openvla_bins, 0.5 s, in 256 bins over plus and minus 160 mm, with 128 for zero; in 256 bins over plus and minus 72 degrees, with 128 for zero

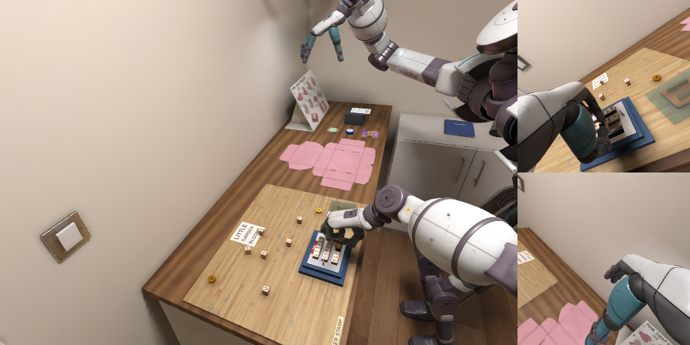R 260 -467 1137, 8 83 56, -98 -4 19, 119, tips 21 -14 152, 30 130 154, 6 130 155. L 254 226 896, -1 81 58, 94 21 -27, 4, tips 24 -40 134, 27 -72 137, 9 -56 78. Base. Camera 1644, -8 -83 -56

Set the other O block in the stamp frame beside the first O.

128 128 128 128 128 128 255 128 128 128 128 128 128 128 128 128 128 132 130 129 126 129 0 128 128 128 128 128 128 128 128 128 128 128 128
